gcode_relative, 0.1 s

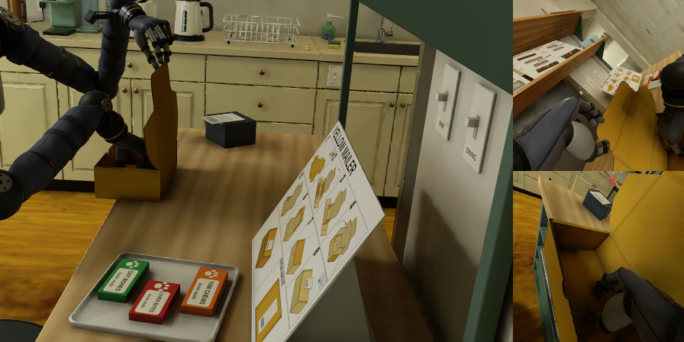R 468 -15 878, -2 -1 -100, 77 64 -2, 30, tips 15 24 124, 24 70 125, 6 69 125, -10 40 66, -21 39 59. L 507 106 1147, 42 -31 -85, -52 69 -51, 30, tips 15 -24 125, 23 -69 126, 6 -70 125, -10 -40 66, -21 -39 60. Base. Camera 752 -1355 1425, 1 94 -35, 100 1 5

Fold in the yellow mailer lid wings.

T1 G91 G1 X0.0 Y0.0 Z0.0 A0.0 B0.0 C0.0 S38.8
T2 G91 G1 X-8.8 Y0.1 Z-6.8 A0.2 B-0.3 C0.0 S30.0
